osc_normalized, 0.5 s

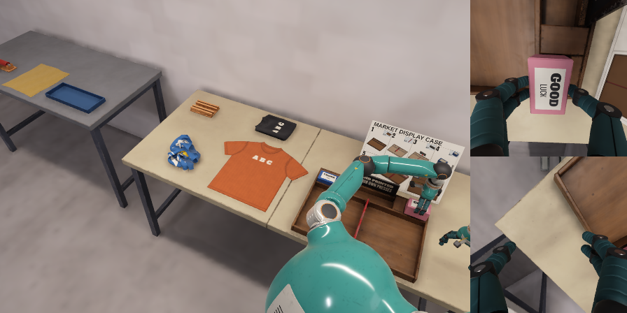R 504 -78 970, 0 -1 -100, 0 100 -1, 105, tips 0 -62 146, 12 60 147, -12 61 146. L 617 176 902, 0 1 -100, 83 56 0, 55, tips 0 37 145, 12 -35 146, -12 -35 146. Base. Camera -543 -297 2176, 31 63 -71, 89 -45 -1

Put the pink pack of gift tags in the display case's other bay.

[0.000, 0.000, 0.000, 0.000, 0.000, 0.000, -0.67, 0.000, 0.000, 0.000, 0.000, 0.000, 0.000, 0.000, 0.000, 0.000, 0.026, 0.017, -0.021, 0.000, 0.000, 0.000, 0.36, 0.000, 0.000, 0.000, 0.000, 0.000, 0.000, 0.000, 0.000, 0.000, 0.000, 0.000, 0.000]
